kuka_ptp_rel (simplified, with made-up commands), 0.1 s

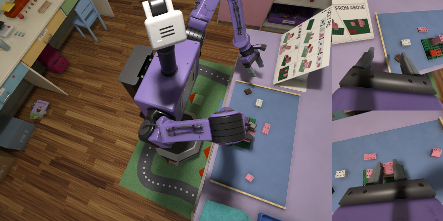R joints 128 -8 35 120 31 61 131, 483 -30 123, 73 1 -68, 2 -100 0, 30. L joints 169 49 -33 136 -49 19 146, 428 347 145, 66 -25 -71, -34 -94 0, 72. Torso joints 788. Base. Camera 258 -362 1077, -24 30 -92, 92 36 -13

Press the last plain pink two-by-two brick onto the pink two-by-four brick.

R: PTP_REL {A1 -0.66, A2 -0.34, A3 -0.20, A4 -0.36, A5 -0.42, A6 0.29, A7 0.25}
R: GRIP(0.0)
L: PTP_REL {A1 0.12, A2 0.08, A3 -0.14, A4 -0.01, A5 -0.11, A6 -0.05, A7 0.03}
